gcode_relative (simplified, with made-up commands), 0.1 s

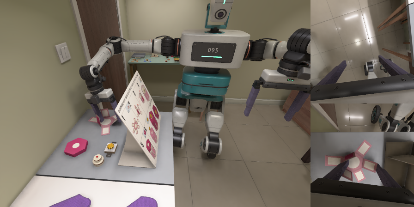R 414 -476 25, 1 22 -98, 5 97 22, 104. L 426 199 172, 0 0 -100, 0 -100 0, 128. Base. Camera 943 -115 512, -82 -19 -55, -22 98 -1

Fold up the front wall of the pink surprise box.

T1 G91 G1 X-0.1 Y-1.0 Z0.6 A0.9 B-0.3 C0.0 S101.5
